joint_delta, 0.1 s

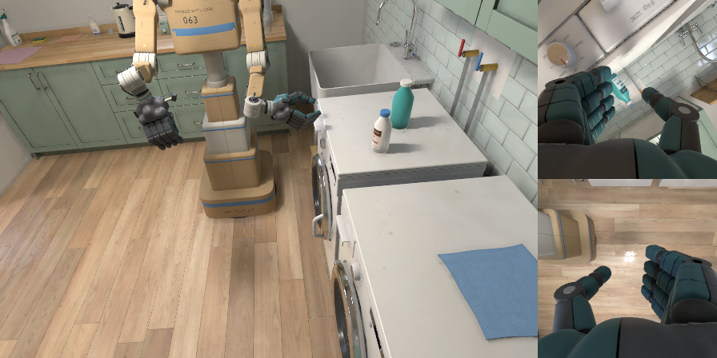R joints 46 8 64 27 -104 15, 629 -122 950, -1 28 -96, 100 0 -1, 60, tips 0 -44 181, 43 41 184, 14 41 184, -14 41 184, -43 41 184. L joints 24 3 63 -71 -103 -27, 478 471 921, -16 96 -24, -82 1 58, 53, tips 0 41 180, 43 -38 184, 14 -38 184, -14 -38 184, -43 -38 184. Torso joints 618. Camera 1801 325 1683, -75 -5 -66, 2 100 -10

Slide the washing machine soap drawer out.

R500500500501500500501t500499500i500500500m500500500r500500500l500500500 L495470411470514454501t500501500i500500500m500500500r500500500l500500500
